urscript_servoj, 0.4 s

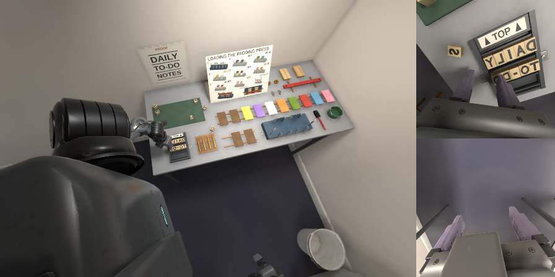R joints -23 13 -13 121 54 -99 -36, 275 -281 971, 0 0 -100, 0 -100 0, 94. L joints -43 4 38 103 -55 -55 -112, 82 433 856, 0 0 -100, 71 -70 0, 46. Torso joints 647. Base. Head 66 69. Camera 183 51 1754, 15 33 -93, 91 -41 0
servoj([-0.3971, 0.2350, -0.2232, 2.1054, 0.9352, -1.7258, -0.6307]) # right
rq_move(0) # right
servoj([-0.7564, 0.0705, 0.6554, 1.8063, -0.9543, -0.9677, -1.9621]) # left
rq_move(131) # left
set_torso([0.647])
set_base([0.000, 0.000, 0.0000])
set_head([1.1504, 1.1993])

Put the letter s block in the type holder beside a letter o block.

servoj([-0.3966, 0.2380, -0.2243, 2.1077, 0.9349, -1.7290, -0.6281]) # right
servoj([-0.6026, -0.1092, 0.9068, 1.7739, -1.0117, -1.0931, -1.5016]) # left
set_torso([0.646])
set_base([0.000, 0.000, -0.0002])
